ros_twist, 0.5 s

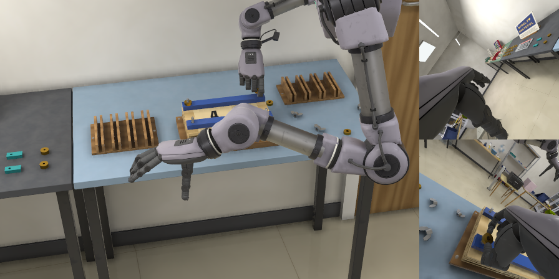R 194 -342 106, -1 0 -100, -2 100 0, 10, tips 16 29 108, 22 62 110, 5 45 64, -12 42 58, -28 39 53. L 432 342 310, 41 23 -89, -91 21 -36, 96, tips 15 12 123, 26 -105 124, 5 -106 125, -16 -106 122, -40 -102 103. Base. Camera 282 1489 1264, 3 -81 -59, -100 -1 -3

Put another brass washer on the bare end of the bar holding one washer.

right_twist: {linear: {x: -0.001, y: -0.001, z: -0.027}, angular: {x: 0.00, y: 0.00, z: 0.00}}
right_gripper: {position: 0.000}
right_thumb: {thumb_x: 0.000, thumb_y: 0.000, thumb_z: 0.000}
right_index: {index_x: 0.000, index_y: 0.000, index_z: 0.000}
right_middle: {middle_x: 0.000, middle_y: 0.000, middle_z: 0.000}
right_ring: {ring_x: 0.000, ring_y: 0.000, ring_z: 0.000}
right_little: {little_x: 0.000, little_y: 0.000, little_z: 0.000}
left_twist: {linear: {x: 0.000, y: 0.000, z: 0.000}, angular: {x: 0.00, y: 0.00, z: 0.00}}
left_gripper: {position: 0.096}
left_thumb: {thumb_x: 0.000, thumb_y: 0.000, thumb_z: 0.000}
left_index: {index_x: 0.000, index_y: 0.000, index_z: 0.000}
left_middle: {middle_x: 0.000, middle_y: 0.000, middle_z: 0.000}
left_ring: {ring_x: 0.000, ring_y: 0.000, ring_z: 0.000}
left_little: {little_x: 0.000, little_y: 0.000, little_z: 0.000}
cmd_vel: {linear: {x: 0.000, y: 0.000}, angular: {z: 0.000}}
